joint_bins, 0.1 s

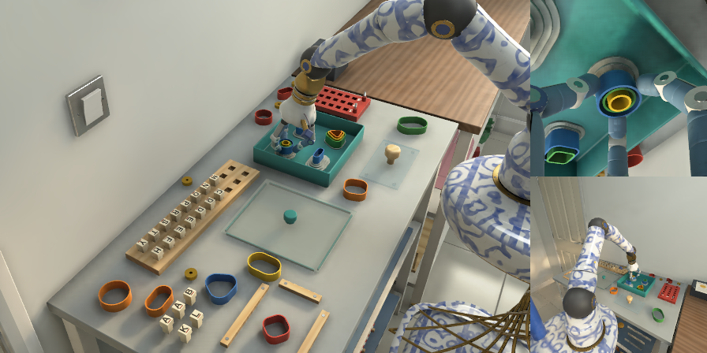R joints -28 46 -29 93 35 35 -27, 625 78 40, 25 2 -97, 95 17 25, 37, tips 0 -27 146, 23 13 147, -24 13 147. Torso joints 560. Base. Camera 129 1099 864, 37 -68 -64, -87 -49 2

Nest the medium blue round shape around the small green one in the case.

128 128 128 128 128 127 128 40 128 128 128 128 128 128 128 128 128 128 128 128 128
